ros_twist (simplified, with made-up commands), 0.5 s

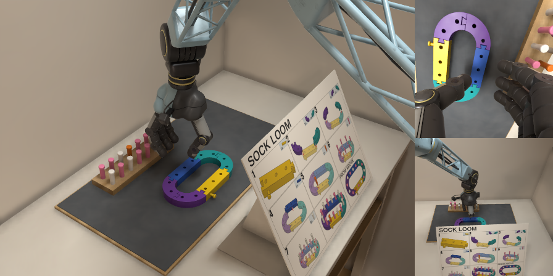R 795 -237 95, 4 0 -100, 98 18 3, 40, tips 0 -33 176, 30 31 178, 0 31 178, -30 31 178. Base. Camera 205 522 823, 45 -67 -59, -82 -57 2

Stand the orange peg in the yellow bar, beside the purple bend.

twist: {linear: {x: 0.016, y: 0.005, z: 0.010}, angular: {x: -0.02, y: 0.05, z: 0.26}}
gripper: {position: 0.040}
thumb: {thumb_x: 0.000, thumb_y: 0.000, thumb_z: 0.000}
index: {index_x: 0.000, index_y: 0.000, index_z: 0.000}
middle: {middle_x: 0.000, middle_y: 0.000, middle_z: 0.000}
ring: {ring_x: 0.000, ring_y: 0.000, ring_z: 0.000}
cmd_vel: {linear: {x: 0.000, y: 0.000}, angular: {z: 0.000}}
